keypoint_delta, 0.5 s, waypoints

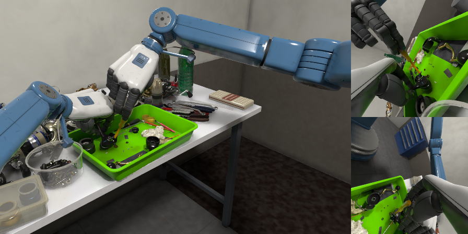R -151 347 738, -41 90 16, -31 3 -95, 0, tips 21 52 176, 33 80 178, 8 65 173, -14 61 80, -31 59 72. L -249 442 798, -10 83 55, -78 28 -57, 0, tips 21 -51 176, 23 -77 178, 9 -64 89, -15 -61 80, -31 -59 72. Camera 492, 0 44 90, 100 0 0

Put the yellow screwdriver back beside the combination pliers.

R498506495497497505503500504t505522493i496480492m500499499r499500500l501500500 L501502501499500498499500498t504473490i504522491m500500500r500500500l501500501
